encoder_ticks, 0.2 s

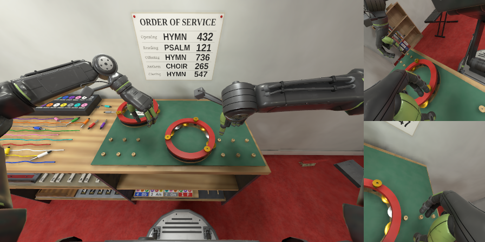R joints 113 40 -103 129 73 -99 119, 412 -164 159, -1 1 -100, 84 -55 -1, 39, tips 15 20 124, 24 74 125, 7 73 125, -10 40 66, -22 39 60. L joints 100 46 -94 91 131 -78 -69, 443 153 161, -1 0 -100, 34 94 0, 38, tips 15 -20 125, 24 -73 126, 6 -73 125, -10 -40 66, -22 -39 59. Torso joints 345. Base. Head 0 46. Camera 103 0 515, 70 0 -72, 0 -100 0
3332,2508,877,3521,2880,925,3406,39,15,20,124,24,74,125,7,73,125,-10,40,66,-22,39,60,3184,2577,973,3082,3540,1160,1268,38,15,-20,125,24,-73,126,6,-73,125,-10,-40,66,-22,-39,59,345,0,0,2048,2049,2569

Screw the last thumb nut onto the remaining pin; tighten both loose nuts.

3337,2580,848,3490,2840,968,3312,38,14,19,124,24,73,125,7,73,125,-10,40,65,-21,39,60,3189,2672,967,3108,3510,1193,1335,38,15,-20,125,24,-73,126,6,-73,125,-10,-40,66,-21,-39,60,346,0,0,2048,2049,2569
